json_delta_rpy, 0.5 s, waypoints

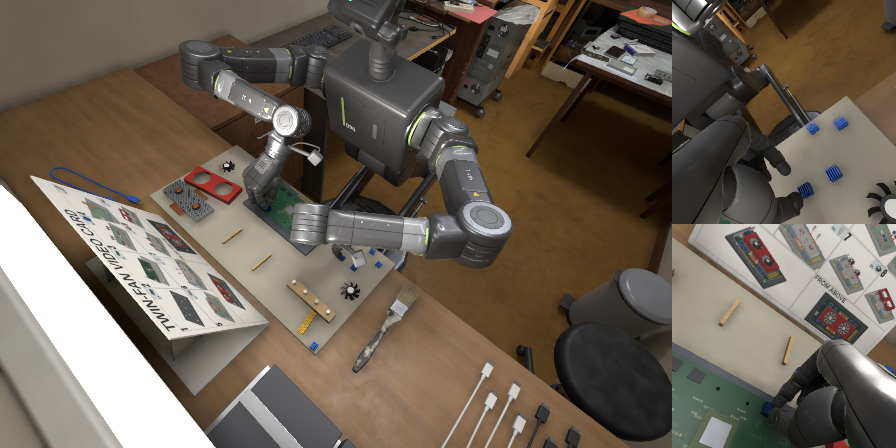R 458 -35 856, 0 0 -100, 100 -7 0, 0, tips 15 38 124, 16 53 126, 6 43 74, -10 41 66, -21 39 59. L 422 200 853, 0 0 -100, 100 0 0, 10, tips 15 -29 124, 15 -64 125, 7 -44 74, -9 -40 66, -21 -39 60. Base. Camera 786 416 1531, -48 -33 -81, -66 75 9

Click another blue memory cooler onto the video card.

{"right": {"position": {"x": -0.1, "y": 0.5, "z": -4.1}, "thumb": {"thumb_x": 1.0, "thumb_y": 10.6, "thumb_z": -1.9}, "index": {"index_x": 2.1, "index_y": -10.8, "index_z": -2.8}, "middle": {"middle_x": 0.0, "middle_y": 0.0, "middle_z": -1.0}, "ring": {"ring_x": 0.0, "ring_y": 0.0, "ring_z": -1.0}, "little": {"little_x": 0.0, "little_y": 0.0, "little_z": -1.0}}, "left": {"position": {"x": 0.0, "y": 0.0, "z": -0.1}, "rotation": {"roll": 0.1, "pitch": 0.0, "yaw": 0.1}, "thumb": {"thumb_x": -0.2, "thumb_y": 0.1, "thumb_z": -0.3}, "index": {"index_x": -0.3, "index_y": 0.2, "index_z": 0.0}, "middle": {"middle_x": 0.0, "middle_y": 0.0, "middle_z": 0.1}, "ring": {"ring_x": -0.1, "ring_y": 0.4, "ring_z": -0.5}, "little": {"little_x": 0.2, "little_y": 0.1, "little_z": 0.1}}, "base": {"forward": 0.0, "left": -0.1, "turn_left": 0.0}}
